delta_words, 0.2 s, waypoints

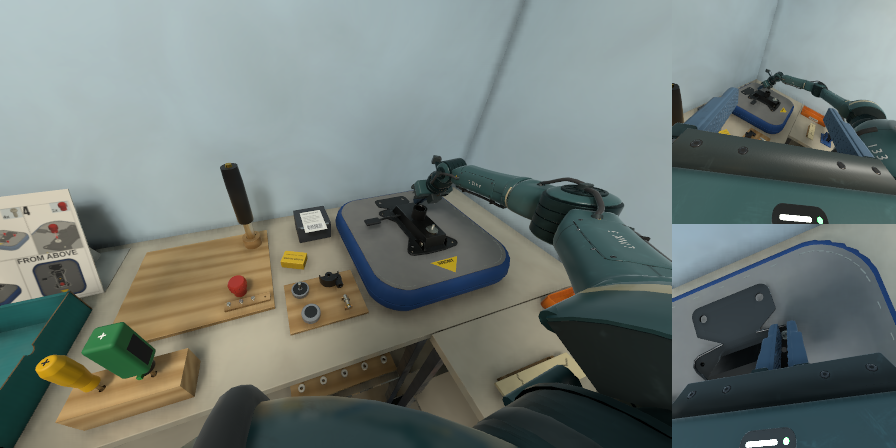R 300 443 686, -8 82 57, 99 -1 15, 10. L -317 38 166, 82 7 57, 57 -15 -80, 110. Base. Head -21 39. Camera 569, 0 63 78, 100 0 0

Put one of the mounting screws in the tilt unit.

R down 1 away 2 tipaway 0 close 9 L right 0
